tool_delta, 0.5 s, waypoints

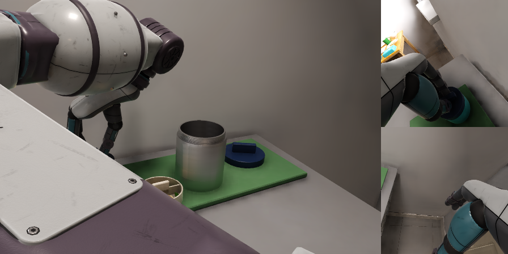R 587 93 575, 0 100 0, -2 0 100, 119, tips 21 -14 152, 30 130 154, 6 130 155. L -180 331 634, -2 100 3, 92 1 40, 7, tips 22 -45 152, 29 -72 154, 6 -72 153. Base. Camera 423, 2 39 92, 100 -5 0

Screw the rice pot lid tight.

R503503501500500500500 L499499523498497576493t504469486i500521491m500511495 B500500500
